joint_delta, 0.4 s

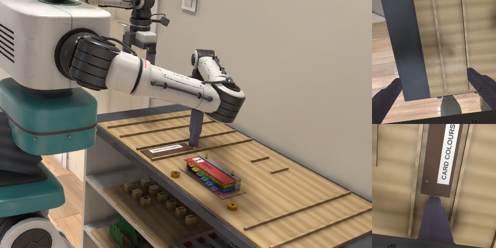R joints 73 20 -77 87 74 -96 64, 481 -66 822, 0 0 -100, -1 100 0, 0. L joints 101 45 -90 113 -80 94 -112, 410 179 953, 0 0 -100, 0 -100 0, 128. Torso joints 316. Base. Camera -401 -1131 1399, 58 73 -35, 80 -58 11

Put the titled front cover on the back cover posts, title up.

R498518489557505500541500 L500500500500500500500500
